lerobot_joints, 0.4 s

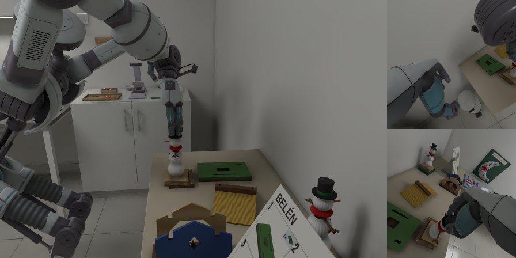R joints 5 147 33 122 108 -90 153, 606 -282 197, 1 -1 -100, -7 -100 1, 22, tips 21 36 153, 34 79 154, 9 79 154. L joints 152 40 -82 128 84 -92 81, 587 24 323, 0 1 -100, -99 12 0, 41, tips 22 -16 147, 22 -101 148, 8 -54 93. Torso joints 274. Base. Camera 549 -1213 522, 12 94 -33, 99 -13 -1
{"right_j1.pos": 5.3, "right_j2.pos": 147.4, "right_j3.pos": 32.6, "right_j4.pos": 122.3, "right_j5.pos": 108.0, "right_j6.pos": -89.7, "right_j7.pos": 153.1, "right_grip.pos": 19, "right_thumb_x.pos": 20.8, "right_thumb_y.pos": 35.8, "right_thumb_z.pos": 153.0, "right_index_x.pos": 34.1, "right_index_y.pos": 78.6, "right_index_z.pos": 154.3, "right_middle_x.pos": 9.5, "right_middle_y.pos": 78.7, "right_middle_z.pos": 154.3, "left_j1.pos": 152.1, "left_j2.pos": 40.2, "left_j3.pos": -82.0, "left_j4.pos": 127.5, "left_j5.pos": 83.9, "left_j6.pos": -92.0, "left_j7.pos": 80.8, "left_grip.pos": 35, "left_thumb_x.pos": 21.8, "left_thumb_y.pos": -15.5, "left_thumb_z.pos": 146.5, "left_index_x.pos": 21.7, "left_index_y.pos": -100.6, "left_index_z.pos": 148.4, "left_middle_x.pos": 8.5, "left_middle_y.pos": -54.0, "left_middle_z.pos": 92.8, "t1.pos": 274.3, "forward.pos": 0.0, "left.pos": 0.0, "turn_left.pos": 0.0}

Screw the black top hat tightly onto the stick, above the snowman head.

{"right_j1.pos": 2.9, "right_j2.pos": 143.9, "right_j3.pos": 36.3, "right_j4.pos": 123.0, "right_j5.pos": 104.8, "right_j6.pos": -92.9, "right_j7.pos": 152.9, "right_grip.pos": 22, "right_thumb_x.pos": 20.8, "right_thumb_y.pos": 33.6, "right_thumb_z.pos": 153.1, "right_index_x.pos": 34.2, "right_index_y.pos": 81.4, "right_index_z.pos": 154.3, "right_middle_x.pos": 9.2, "right_middle_y.pos": 81.4, "right_middle_z.pos": 154.1, "left_j1.pos": 152.1, "left_j2.pos": 40.2, "left_j3.pos": -82.0, "left_j4.pos": 127.5, "left_j5.pos": 83.8, "left_j6.pos": -92.0, "left_j7.pos": 80.8, "left_grip.pos": 35, "left_thumb_x.pos": 21.7, "left_thumb_y.pos": -15.2, "left_thumb_z.pos": 146.6, "left_index_x.pos": 21.7, "left_index_y.pos": -100.8, "left_index_z.pos": 148.4, "left_middle_x.pos": 8.5, "left_middle_y.pos": -54.0, "left_middle_z.pos": 92.9, "t1.pos": 274.6, "forward.pos": 0.0, "left.pos": 0.2, "turn_left.pos": 0.0}
